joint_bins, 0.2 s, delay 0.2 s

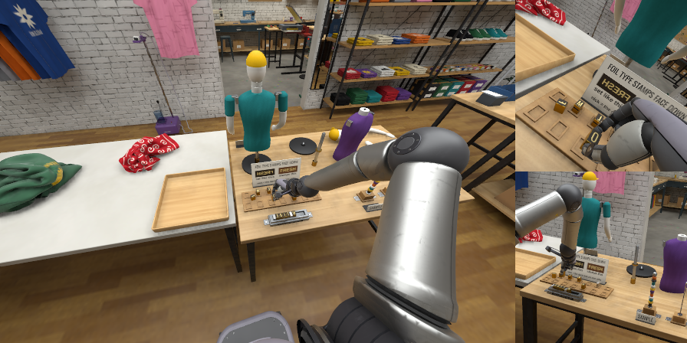R joints 131 38 5 109 -21 11 -1, 517 -203 84, 3 34 -94, 100 -8 0, 7, tips 13 25 105, 13 52 106, 5 37 54, -8 35 48. Torso joints 787. Camera 129 -24 661, 67 -19 -72, -27 -96 0

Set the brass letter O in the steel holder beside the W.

146 151 107 131 113 122 118 0 128 128 128 128 128 128 128 129 127 128 129 127 128
